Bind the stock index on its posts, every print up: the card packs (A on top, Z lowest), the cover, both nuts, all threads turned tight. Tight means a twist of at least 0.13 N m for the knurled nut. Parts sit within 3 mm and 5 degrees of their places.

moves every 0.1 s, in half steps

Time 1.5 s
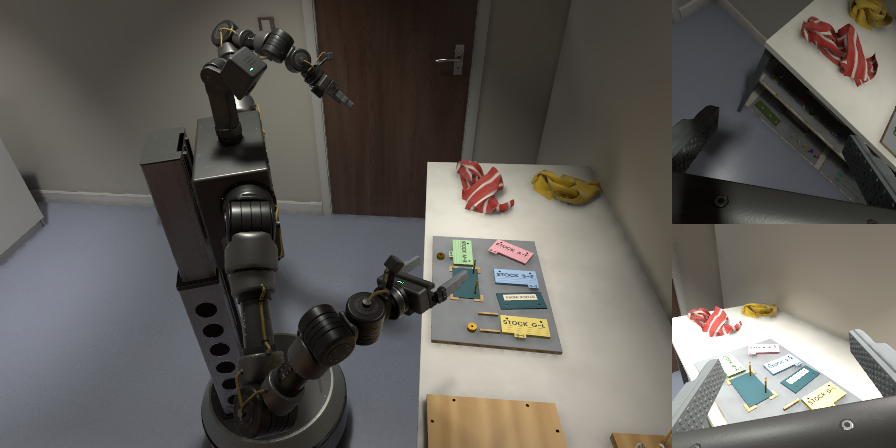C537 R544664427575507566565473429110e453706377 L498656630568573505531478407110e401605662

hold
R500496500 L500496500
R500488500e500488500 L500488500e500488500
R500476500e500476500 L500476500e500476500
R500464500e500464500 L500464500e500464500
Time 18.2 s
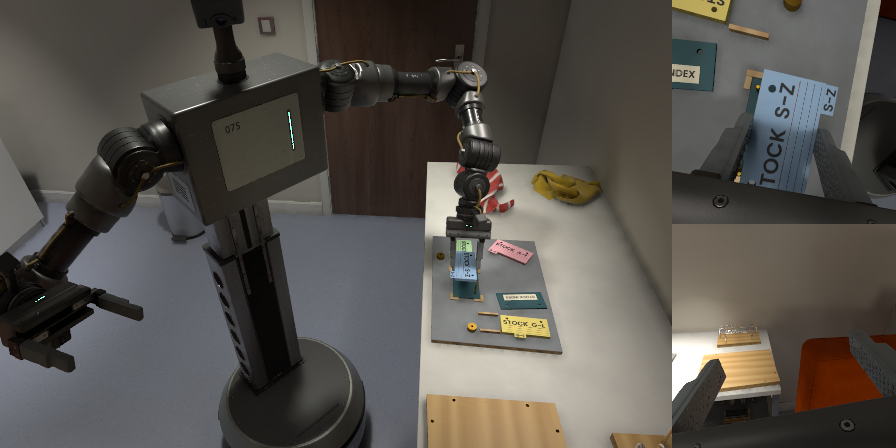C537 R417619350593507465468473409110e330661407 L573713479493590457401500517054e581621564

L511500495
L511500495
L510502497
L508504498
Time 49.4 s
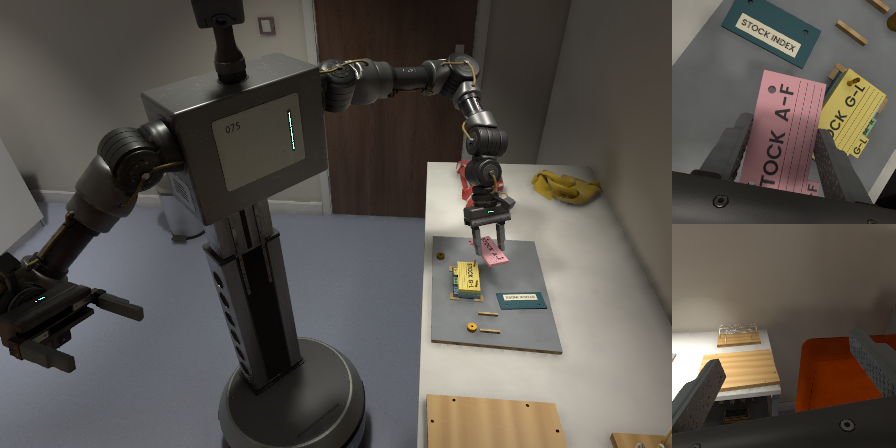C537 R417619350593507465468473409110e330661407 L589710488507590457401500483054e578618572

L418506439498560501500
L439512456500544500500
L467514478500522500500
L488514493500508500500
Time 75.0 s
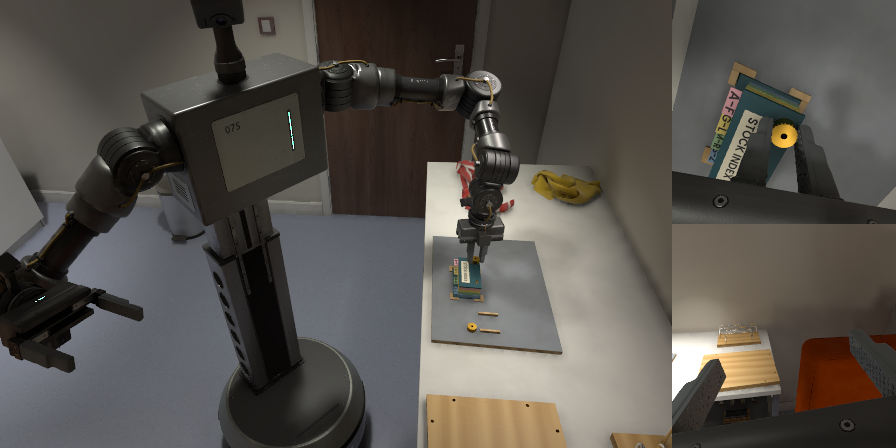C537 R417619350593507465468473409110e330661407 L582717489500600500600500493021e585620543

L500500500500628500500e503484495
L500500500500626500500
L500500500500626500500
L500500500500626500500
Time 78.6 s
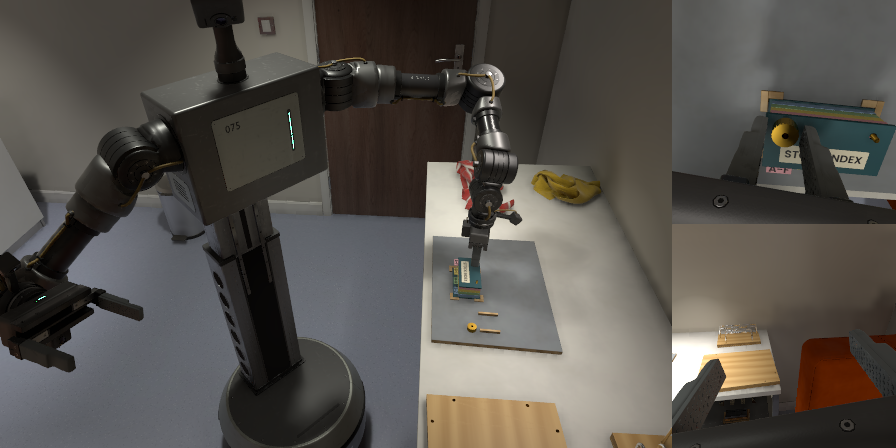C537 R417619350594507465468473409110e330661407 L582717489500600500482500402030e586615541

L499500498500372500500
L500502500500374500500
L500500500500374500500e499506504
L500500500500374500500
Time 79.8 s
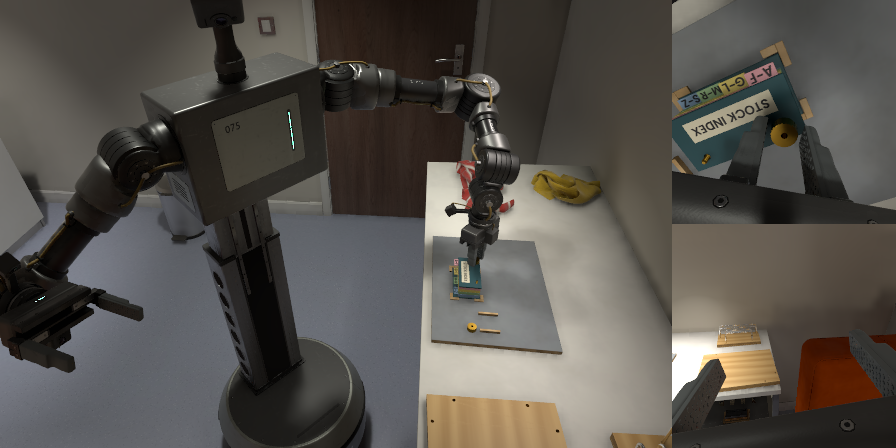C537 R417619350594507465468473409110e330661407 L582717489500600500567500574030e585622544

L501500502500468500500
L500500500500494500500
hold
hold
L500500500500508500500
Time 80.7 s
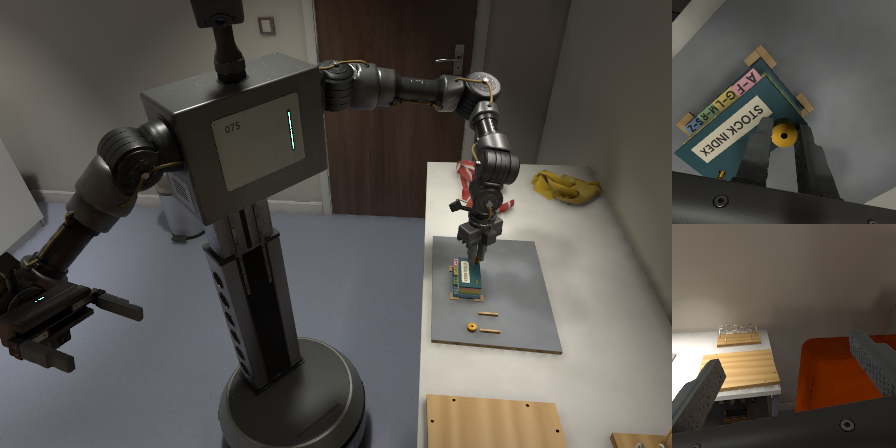C537 R417619350594507465468473409110e330661407 L582717489500600500593500536020e585621543

L500500500500626500500
L500500500500628500500e503486495
L500500500500628500500
L500500500500626500500
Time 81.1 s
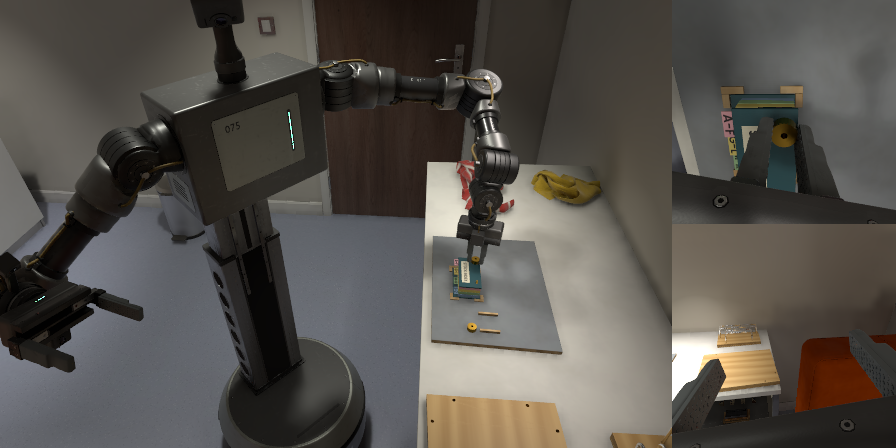C537 R417619350593507465468473409110e330661407 L582717489500600500587500451020e585619542

L500500500500628500500
L500500500500628500500e502486493
L500500500500626500500
L500500500500626500500
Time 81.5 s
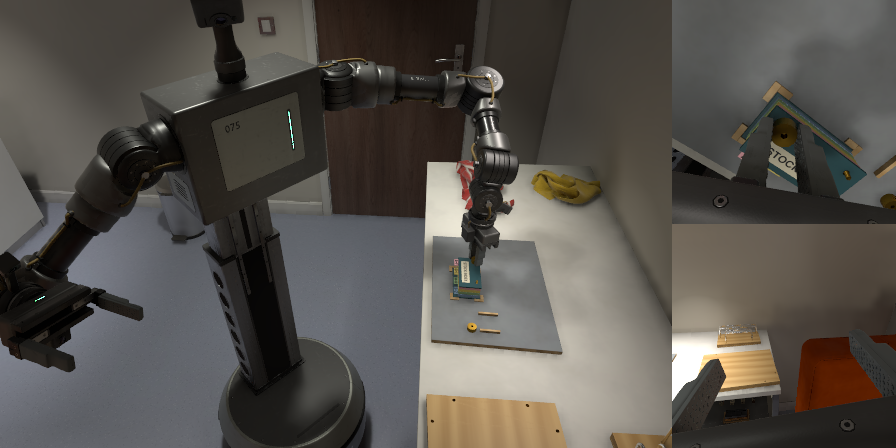C537 R417619350594507465468473409110e330660407 L582717489500600500517500401020e586617541

L500500500500624500500
L500500500500626500500e502486493
L500500500500626500500
L500500500500626500500
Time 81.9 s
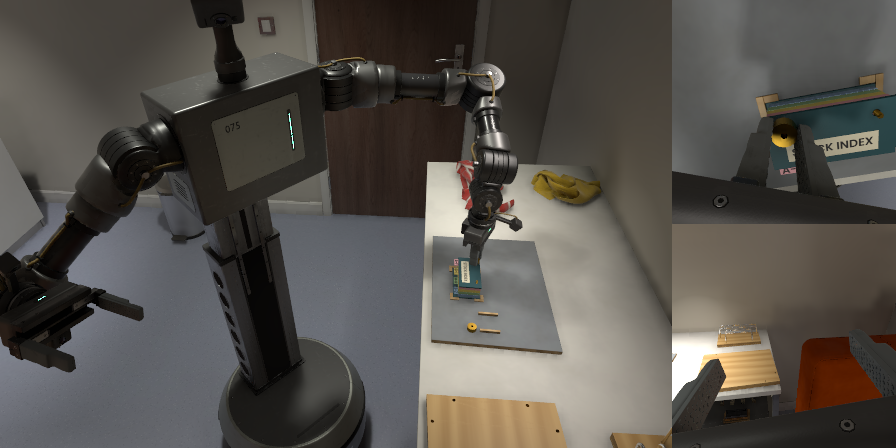C537 R417619350593507465468473409110e330661407 L582717489500600500436500424020e586615540

L500500500500628500500
L500500500500628500500e502484491
L500500500500628500500
L500500500500626500500
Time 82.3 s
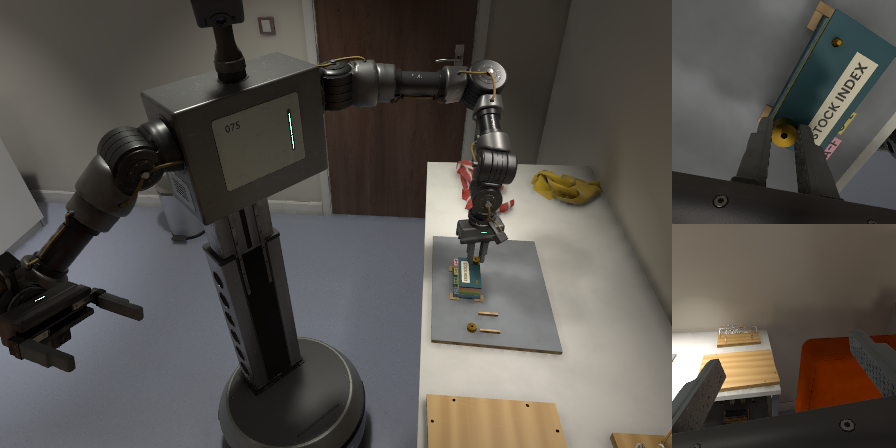C537 R417619350594507465468473409110e330660407 L582717489500600500400500502020e586612539

L500500500500626500500
L500500500500628500500e501484489
L500500500500626500500
L500500500500618500510
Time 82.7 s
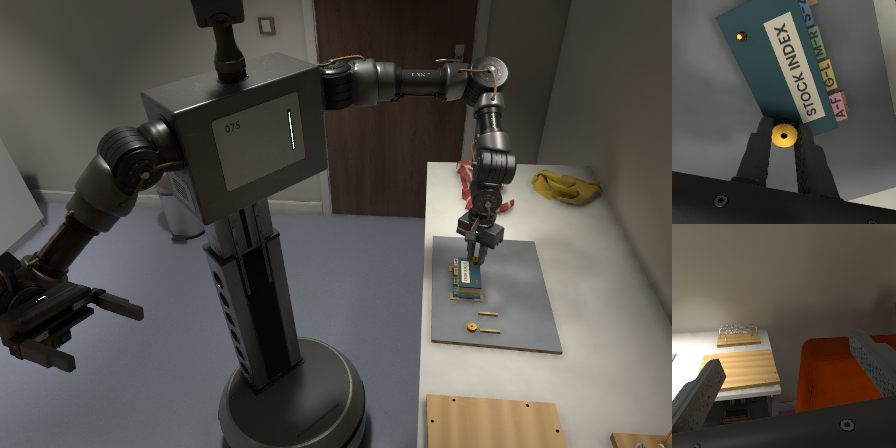C537 R417619350593507465468473409110e330661407 L582717489500600500438500578020e587609537

L500498500500578500500
L500498500501534502500
hold
L501500502500492500500
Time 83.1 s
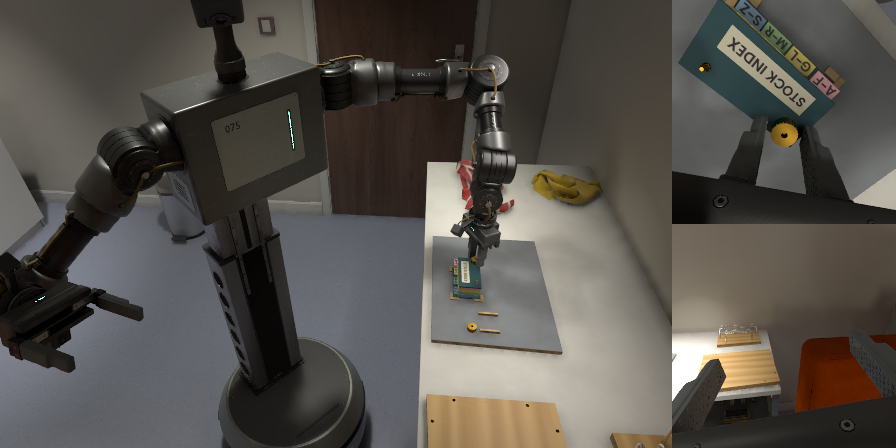C537 R417619350593507465468473409110e330661407 L582716489500600500469500595030e587608536

L498502501500450500500
L498502501500404500500
L500500500500380500500e500508506
L502498501500376500500
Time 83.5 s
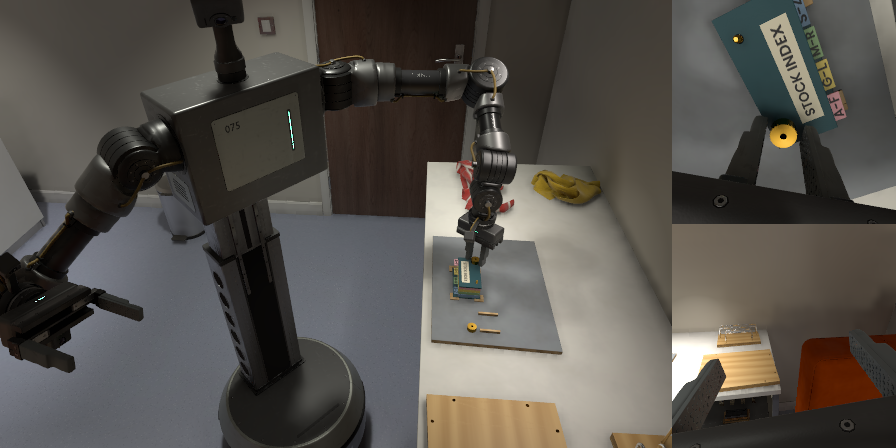C537 R417619350594507465468473409110e330661407 L582717489500600500424500565030e586610538

L500500500502374499500
L500500500502374499500
L500500500500374500500
L500500500500372500500e499510511
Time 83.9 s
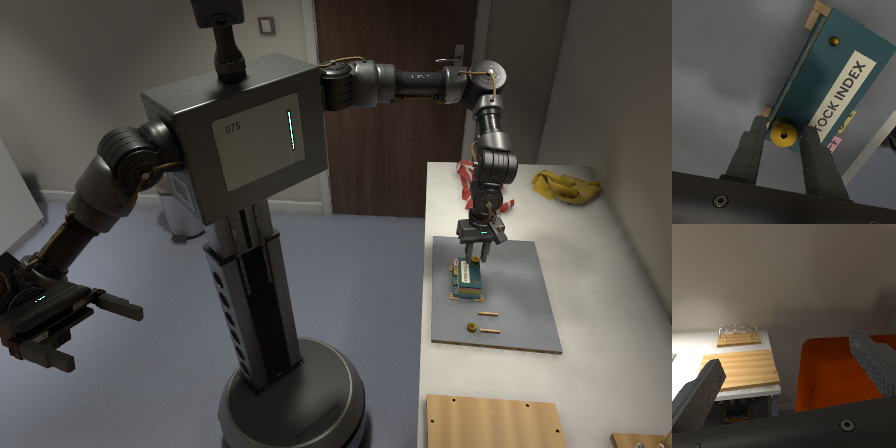C537 R417619350594507465468473409110e330661407 L582717489500600500402500483030e586613540

L500500500500374500500
L500500500502376499500
L500500500502376499500
L500500500502372499500e499508504
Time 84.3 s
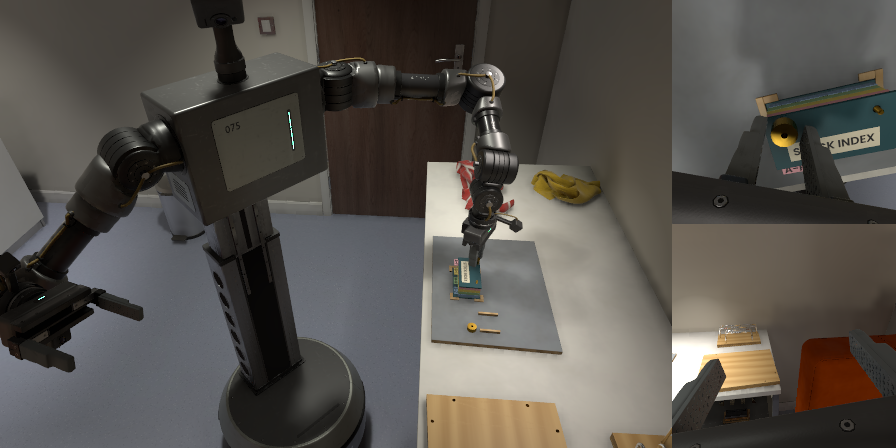C537 R417619350594507465468473409110e330661407 L582717489500600500450500414030e586616541

L500500500500372500500
L501500502500372500500
L499500502500372500500
L500500500502374499500e499508502
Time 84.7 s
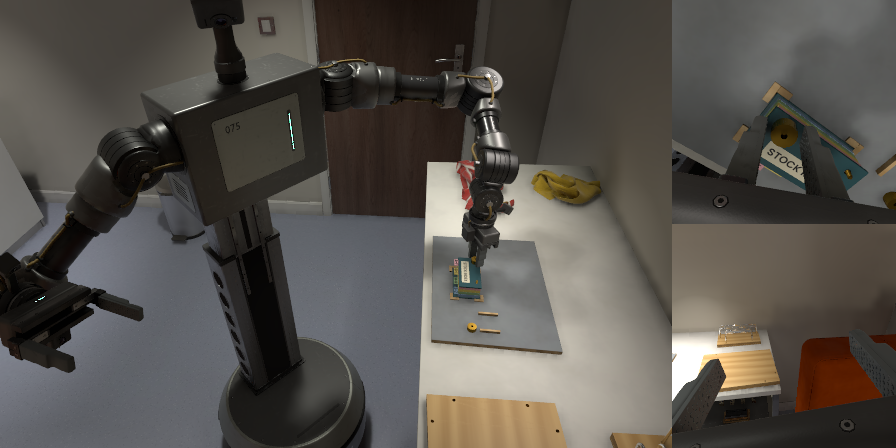C537 R417619350594507465468473409110e330661407 L582717489500600500536500407030e585618542

L500500500502374499500
L499500498500374500500
L500500500500374500500e499508502
L500500500500374500500
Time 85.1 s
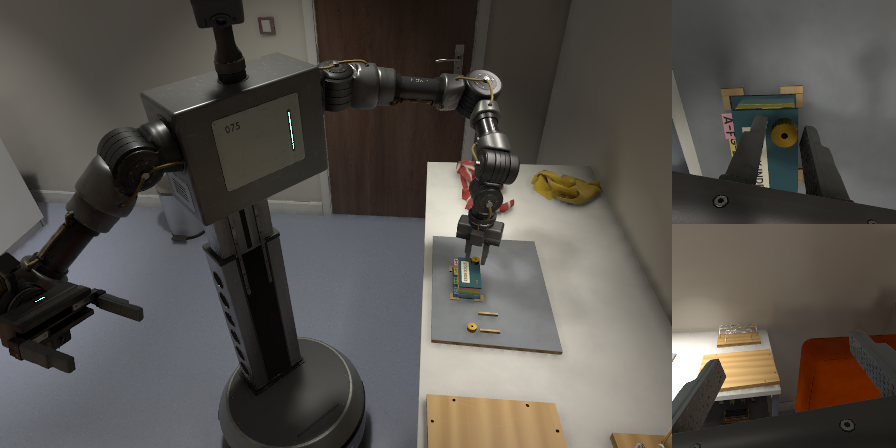C537 R417619350594507465468473409110e330661407 L582717489500600500595500468030e585620543

L500500500500374500500
L500500500500374500500
L500500500502374499500e499506502
L500500500502380499480
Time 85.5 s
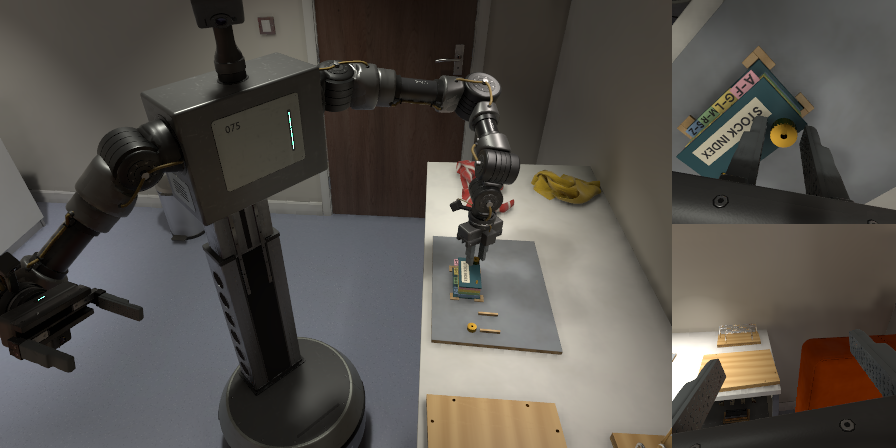C537 R417619350594507465468473409110e330661407 L582717489500600500585500553030e585622544

L500500500500422500500
L500500500500468500500
hold
L500498500500500500500
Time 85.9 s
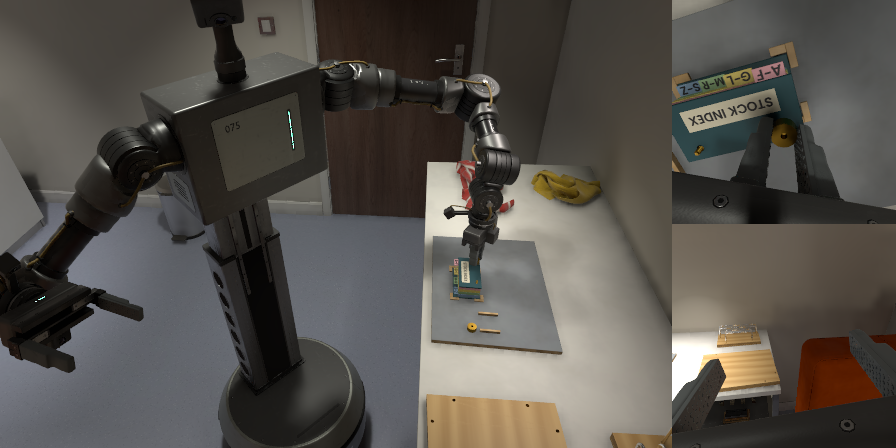C537 R417619350594507465468473409110e330661407 L582717489500600500562500579020e585622544

hold
hold
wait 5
L500498500500548500500
L500498500498598501500
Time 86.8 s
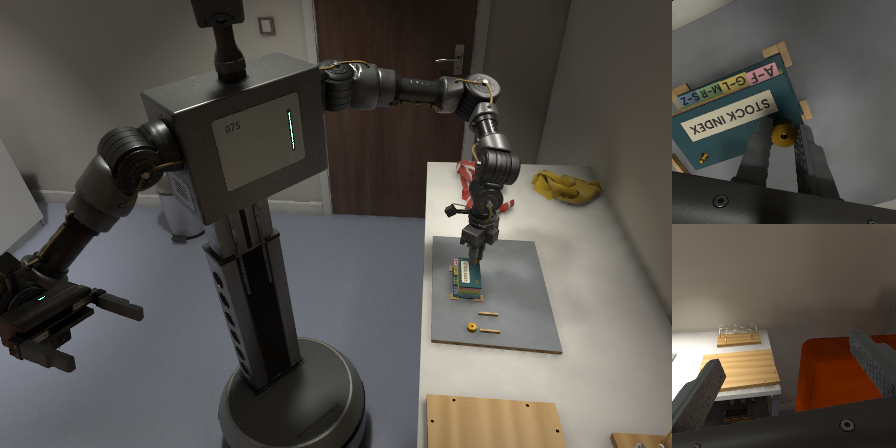C537 R417619350593507465468473409110e330661407 L582717489500600500577500564020e585622544

L500498500498622501500e503484497
L500498500500626500500
L500496500500626500500
L500498500500628500500
